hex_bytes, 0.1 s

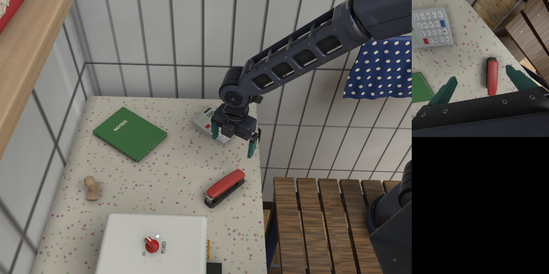R 83 907 746, 0 100 0, 82 0 -57, 110. Camera 1042, 0 76 65, 100 -1 0

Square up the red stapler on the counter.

7458638887EF802886000
